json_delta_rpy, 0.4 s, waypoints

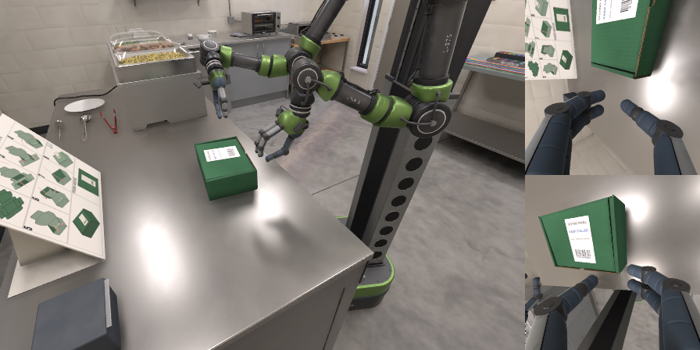R 572 -57 164, -9 40 -91, 23 -88 -41, 40, tips 0 -29 146, 12 28 147, -12 28 147. L 448 215 150, 70 20 -69, -67 -19 -72, 22, tips 0 20 146, 12 -19 147, -12 -19 147. Base. Camera 515 831 537, -7 -80 -60, -99 10 -1

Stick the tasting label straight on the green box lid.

{"right": {"position": {"x": 4.5, "y": -39.5, "z": 10.8}, "rotation": {"roll": -0.2, "pitch": 0.2, "yaw": 0.1}, "thumb": {"thumb_x": 0.0, "thumb_y": 0.5, "thumb_z": -0.1}, "index": {"index_x": 0.0, "index_y": 0.2, "index_z": -0.1}, "middle": {"middle_x": 0.0, "middle_y": 0.3, "middle_z": -0.1}}, "left": {"position": {"x": 0.0, "y": -0.6, "z": 0.0}, "rotation": {"roll": 0.1, "pitch": 0.0, "yaw": 0.0}, "thumb": {"thumb_x": 0.0, "thumb_y": 0.6, "thumb_z": -0.7}, "index": {"index_x": 0.0, "index_y": -0.1, "index_z": -0.1}, "middle": {"middle_x": 0.0, "middle_y": -0.3, "middle_z": 0.1}}, "base": {"forward": 0.0, "left": 0.1, "turn_left": 0.0}}
